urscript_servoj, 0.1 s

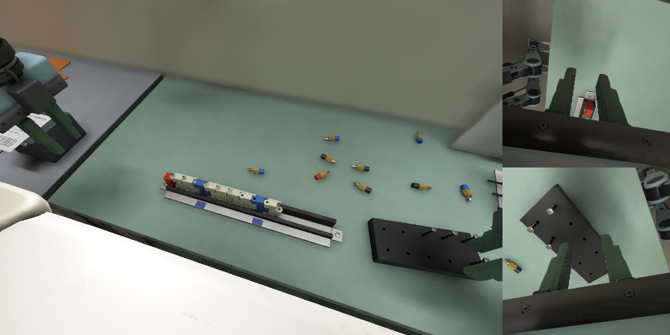R joints 111 67 -75 136 94 -97 -3, 362 -273 98, 1 1 -100, -95 31 0, 36. L joints 114 89 -67 129 102 -104 -49, 340 409 156, 0 0 -100, 100 -1 0, 26. Torso joints 391. Base. Head 17 54. Camera 189 21 434, 56 17 -81, 30 -95 0
servoj([1.9445, 1.1717, -1.3099, 2.3727, 1.6460, -1.6993, -0.0564]) # right
rq_move(171) # right
servoj([1.9947, 1.5586, -1.1750, 2.2592, 1.7836, -1.8214, -0.8516]) # left
rq_move(194) # left
set_torso([0.391])
set_base([0.000, 0.000, 0.0000])
set_head([0.3015, 0.9494])

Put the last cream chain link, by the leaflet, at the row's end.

servoj([1.9171, 1.3455, -1.2818, 2.3528, 1.6508, -1.6875, -0.1964]) # right
servoj([1.9949, 1.5576, -1.1750, 2.2594, 1.7829, -1.8227, -0.8505]) # left
set_head([0.3011, 0.9468])
